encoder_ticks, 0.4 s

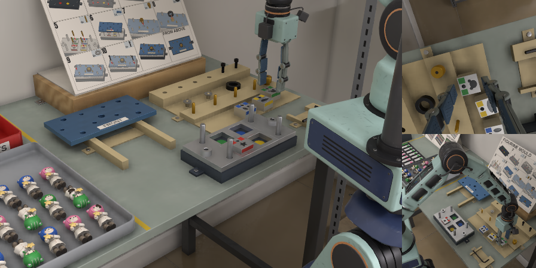R joints -1 45 -13 99 15 37 56, 539 -73 856, 1 0 -100, -97 -26 -1, 52. Torso joints 386. Base. Camera -579 741 1436, 77 -42 -48, -47 -88 2
2032,2559,1904,3174,2213,2472,2682,52,386,0,0,2048

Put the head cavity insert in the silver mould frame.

2034,2578,1907,3173,2220,2454,2682,52,386,0,0,2048
